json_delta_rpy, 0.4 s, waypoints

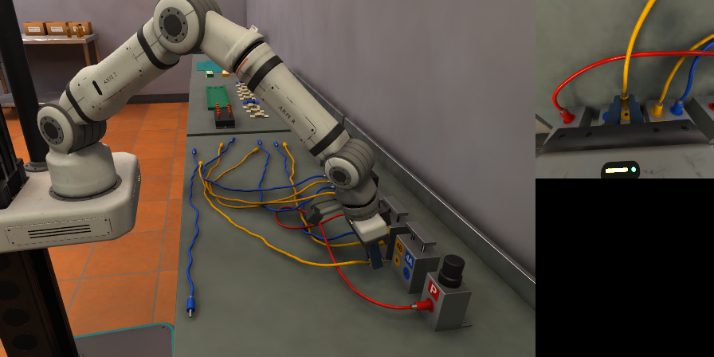R 653 -373 895, 33 -2 -94, 6 100 0, 13. Base. Camera 303 -938 1377, 20 88 -44, 98 -22 1

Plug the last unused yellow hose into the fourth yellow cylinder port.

{"arm": {"position": {"x": 5.8, "y": -0.5, "z": -0.9}, "rotation": {"roll": 0.0, "pitch": -0.1, "yaw": 0.0}, "grip": 0.00}}
